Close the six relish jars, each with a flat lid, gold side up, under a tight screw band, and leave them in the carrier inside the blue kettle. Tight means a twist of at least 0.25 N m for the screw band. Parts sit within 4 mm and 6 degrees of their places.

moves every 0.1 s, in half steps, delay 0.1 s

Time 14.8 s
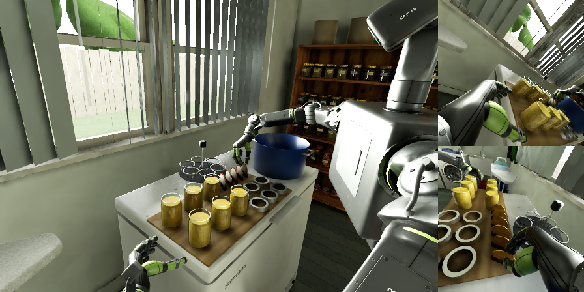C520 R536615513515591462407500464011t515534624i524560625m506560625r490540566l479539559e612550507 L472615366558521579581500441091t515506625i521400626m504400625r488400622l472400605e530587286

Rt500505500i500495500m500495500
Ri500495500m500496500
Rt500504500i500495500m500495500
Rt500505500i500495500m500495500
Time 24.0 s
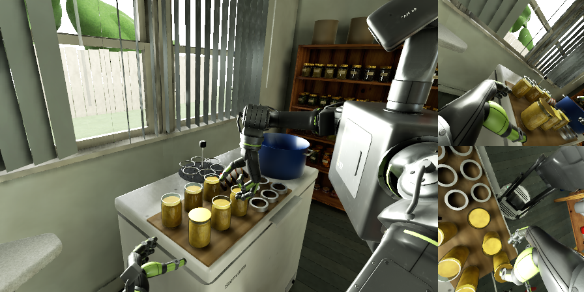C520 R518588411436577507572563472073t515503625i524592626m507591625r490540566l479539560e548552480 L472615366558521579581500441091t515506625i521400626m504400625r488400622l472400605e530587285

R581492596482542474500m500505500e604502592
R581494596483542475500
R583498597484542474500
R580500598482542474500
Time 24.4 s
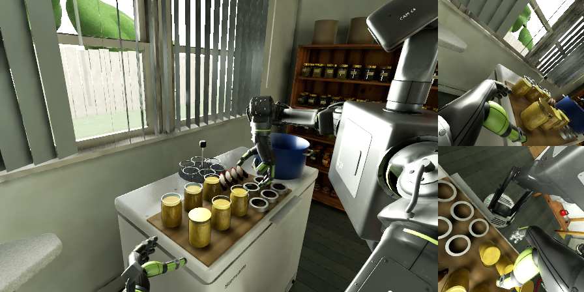C520 R536587433455588514569544442083t515498624i524596625m507596625r490540566l479539560e573551499 L472615366558521579581500441091t515506625i521400626m504400625r488400622l472400605e530588285

R580502598482542474500
R580504598483540475500
R571516586483540475500
R556534570483542475500 L503498500
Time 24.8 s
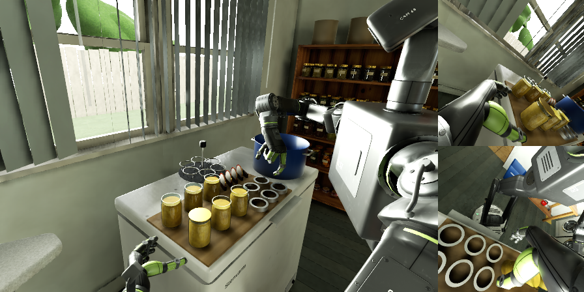C520 R551589451473596512556525421083t515498624i524596625m507596625r490540566l479539560e601547507 L472615366558521579581500441091t515506625i521400626m504400625r488400622l472400605e530588285

R533568543483542475500 L515500511500494500500
R512598521483540475500 L532500523501486498500e539524477
R503600507486532478500 L545500533501480498500e553530467
R502582501491524486500 L553500539500478500500e552522466
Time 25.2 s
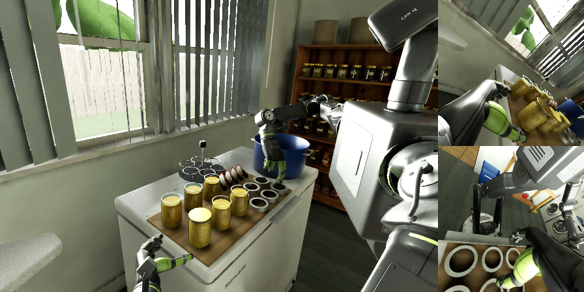C520 R558606460495600504532505405083t515498624i524596625m507596625r490540566l479539560e617542507 L476615370552520583585500447091t515506625i521400626m504400625r488400622l472400605e534590283

R501552498495514494500 L542498531502484501500e534512477
R501522498498506499500 L521496515e513504492
R501506498 L508498506e502502501
Le500500503
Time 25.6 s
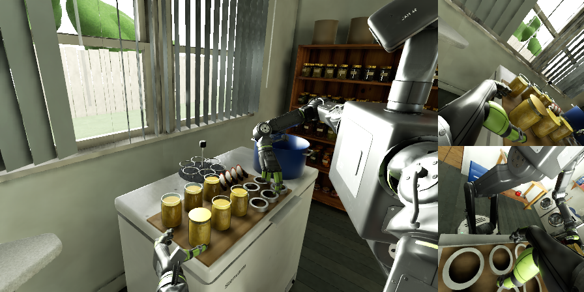C520 R558616460500600500523500403083t515498624i524596625m507596625r490540566l479539560e615545507 L483615376544521587589500455091t515506625i521400626m504400625r488400622l472400605e542593278

hold
L501498498500500500500
hold
hold
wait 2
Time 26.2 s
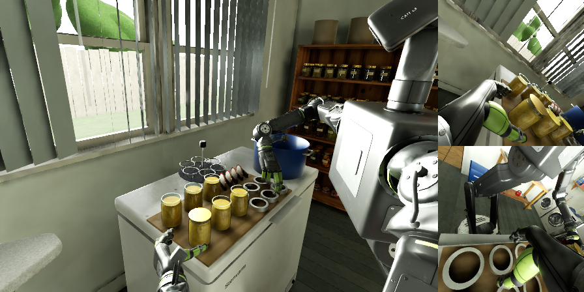C520 R558616460500600500523500403083t515498624i524596625m507596625r490540566l479539560e615545507 L483615376544520587589500455091t515506625i521400626m504400625r488400622l472400605e542593278

R500498497
R499498494
hold
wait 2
R501506498 L509498511t500499500i500501500m500501500r500501500
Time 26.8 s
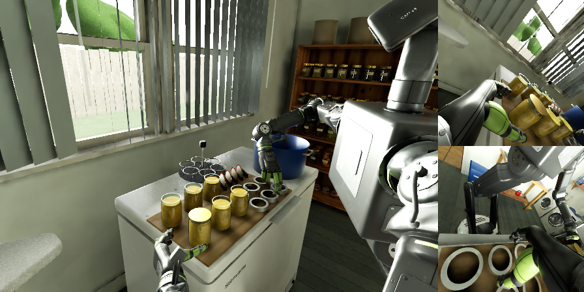C520 R558616459500600500523500403083t515498624i524596625m507596625r490540566l479539560e615545507 L483615376544520587589500455091t515506625i521400626m504400625r488400622l472400605e542593278

R501518498t500501500i500499500m500499500 L516498526t500494501i500503501m500502500r500503500l500502501
R502528497 L523500544t500497500i500502500m500501500
R504534498t500502500i500499500m499500500 L528500553t500489501i500506501m500504500r500504500l500503502
R503532500t501506501i500498500m500498500l500500499 L528502550500498500500t500499499i500502499m500504500
